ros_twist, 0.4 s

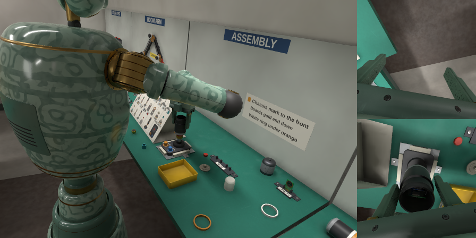R 400 -222 142, 0 0 -100, -10 -99 0, 66. L 401 400 180, 0 1 -100, -42 91 1, 110. Base. Camera -435 -657 623, 79 43 -44, 50 -86 8

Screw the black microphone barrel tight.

right_twist: {linear: {x: 0.000, y: 0.000, z: -0.001}, angular: {x: 0.00, y: 0.01, z: 0.67}}
right_gripper: {position: 0.043}
left_twist: {linear: {x: 0.000, y: 0.000, z: 0.000}, angular: {x: 0.00, y: 0.00, z: 0.00}}
left_gripper: {position: 0.110}
cmd_vel: {linear: {x: 0.000, y: 0.000}, angular: {z: 0.000}}
